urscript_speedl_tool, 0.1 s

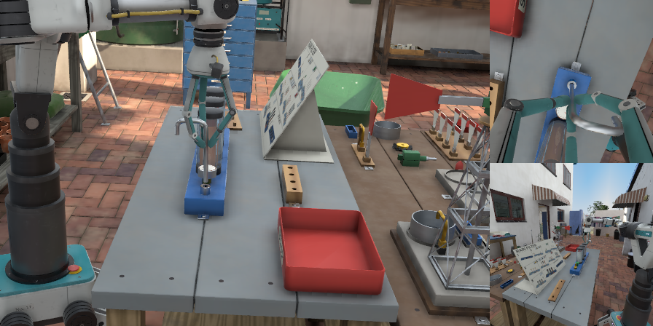R -57 416 1200, 2 100 1, -97 1 25, 5, tips 0 -8 199, 9 6 199, -7 4 199. Base. Camera 574, 2 36 93, 100 -6 0

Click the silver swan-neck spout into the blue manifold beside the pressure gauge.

speedl(in_tool([0.000, -0.010, 0.014, -0.07, -0.02, 0.04]), a=5)
rq_move(255)
set_thumb([0.000, 0.000, 0.000])
set_index([0.000, 0.000, 0.000])
set_middle([0.000, 0.000, 0.000])
set_base([0.000, 0.000, 0.00])
